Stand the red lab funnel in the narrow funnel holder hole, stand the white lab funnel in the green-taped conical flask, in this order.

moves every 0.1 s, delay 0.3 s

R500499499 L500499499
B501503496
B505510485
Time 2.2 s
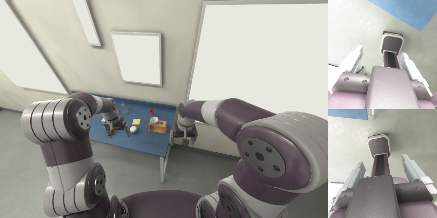C541 R522627329499600501600501504094e543536271 L436637348500600501600500503094e446543291

B510520471
B515530458
B520538446
B524544438
B526547433
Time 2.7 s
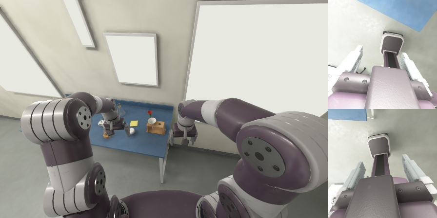C541 R522627330499600501600501504094e542536273 L435637349500600501600500503094e445543290

B527549429
B527549429
B525546434
R502500499 B522541441
B519535449
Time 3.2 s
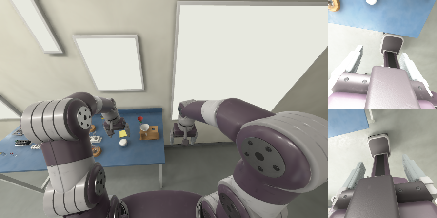C541 R522627329499600501600501504094e545536272 L436637349500600501600500503094e448543289

B514527460
B508517475
B504508489
hold
hold
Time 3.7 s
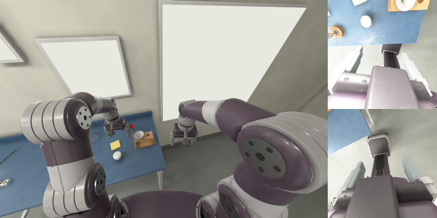C541 R523627329500600500600500504094e545536270 L436638348500600500600500503094e448543289

hold
L499500500
hold
hold
hold
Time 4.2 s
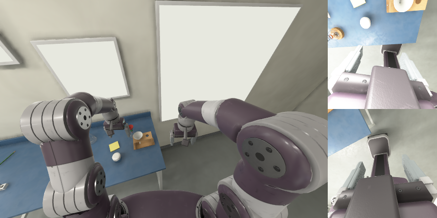C541 R522627329499600501600501504094e542536272 L435637349500600501600500503094e445543291

hold
L500503506501501500500
L497509515503502500500
L495516526505503499500
L494522536507505499497
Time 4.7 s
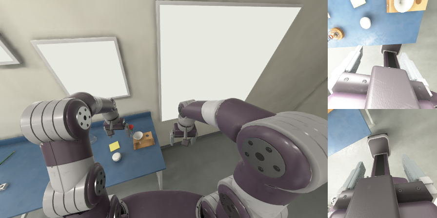C541 R522627329499600501600501504094e543536272 L435637349500600501600500503094e446543291

L493526542508506500500
L492528545509506500495
L493528545509506499500
L493528543510506499494
L493530543510506500500
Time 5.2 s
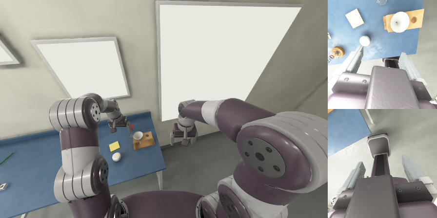C541 R523627329499600501600501504094e543536271 L432649367502599511600499494086e443551304

L494531543510506500496
L495530540509506499500
L496530535509505499500
L498524524508504500500
L500516513505503500500
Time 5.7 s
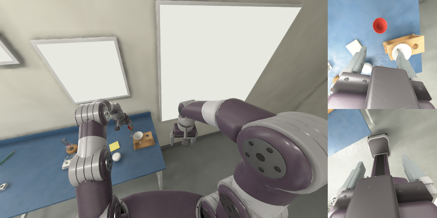C541 R523627329499600501600501504094e543536271 L429666392506597525598499482076e438569320

L501507505
L501501501502500500497
L501499499501500500497
L501499499
hold
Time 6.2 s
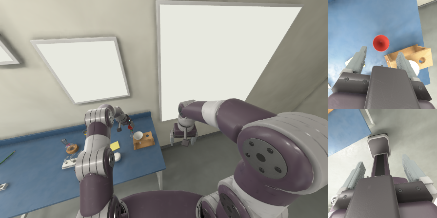C541 R523627329499600501600501504094e543536271 L428676401508594533597500477076e436582327

hold
hold
hold
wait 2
L501498498
hold
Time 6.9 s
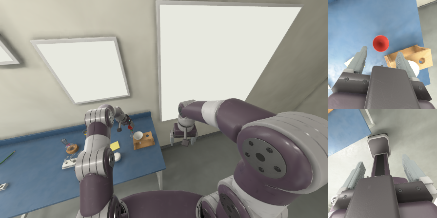C541 R523627329499600501600501504094e543536271 L428676401508594533597500477073e435582327

L501498498
hold
hold
L500506503500500500497
L499514508
L499522512501500501500
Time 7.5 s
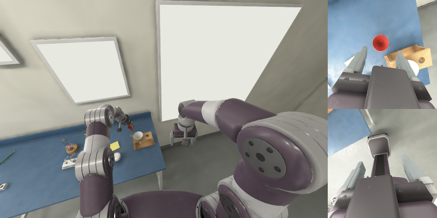C541 R523627329499600500600501504094e543536271 L428676401508594533597500477073e436581327

L500527514
L501523511
L501515506
L501507502501500500497
L501501499501500500497
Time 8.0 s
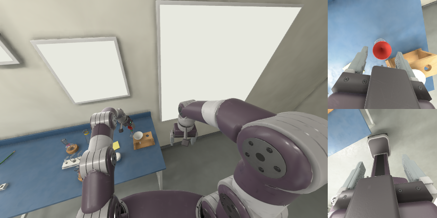C541 R523627329499600501600501504094e543536271 L428685406508594533597500477070e435592332

hold
L500498499500499500497
hold
L500499500500500500497
hold
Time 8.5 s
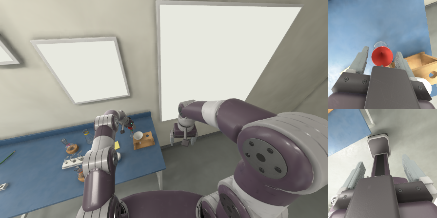C541 R523627329499600501600501504094e543536271 L428689408508594533597500477067e435596333

L501499499501500500497
hold
L501499498500500500497
hold
L500499499500500500497
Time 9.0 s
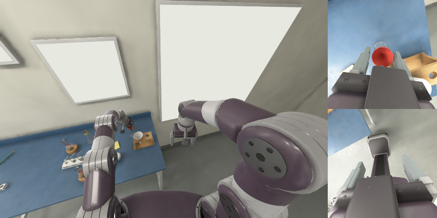C541 R523627329499600500600501504094e543536271 L428689408508594534597500477058e435596333

hold
L500499499500500500497
hold
L501499499500500500497
hold
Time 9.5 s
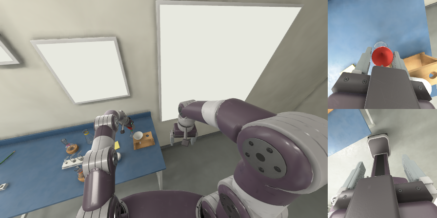C541 R523627329499600500600501504094e543536271 L428690408508594534597500477052e435596333

hold
hold
L500492499
L500483499
L500472499
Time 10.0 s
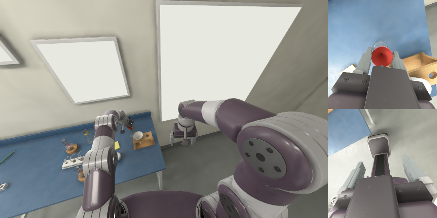C541 R523627329499600500600501504094e543536271 L428690408508594533597500477050e435596333

L501464499
L502458498500503500500
L504456497500506500500
L513461493499511500500
L524469488499515500500
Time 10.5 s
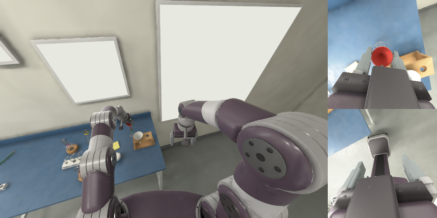C541 R523627329499600500600501504094e543536271 L428676408508594534597500477050e436589331

L532481483500517500500
L538491479500517500500
L539497478499517500500
L539499478499517500500
L539500478499517500500
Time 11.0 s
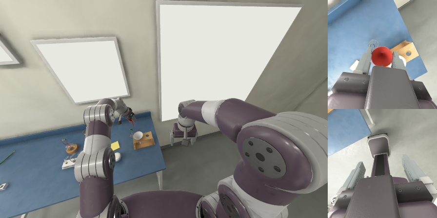C541 R523627329500600500600500504094e543536271 L439660402515594531589501454050e440575325

L538501478499517499500
L535508480499517499500
L528515483500515500500
L517518489500511500500
L507515495
